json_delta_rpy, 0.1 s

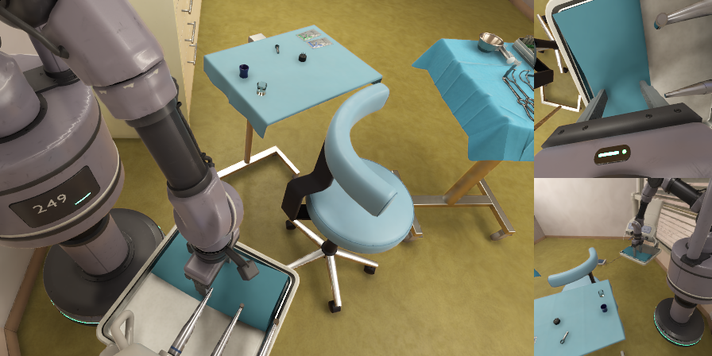R 464 144 16, -1 2 -100, 33 -94 -2, 71. Camera 653 9 665, -36 48 -80, 70 70 11

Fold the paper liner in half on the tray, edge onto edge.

{"arm": {"position": {"x": 0.0, "y": 0.5, "z": 8.0}, "rotation": {"roll": -2.8, "pitch": -0.6, "yaw": 0.0}, "grip": 0.55}}
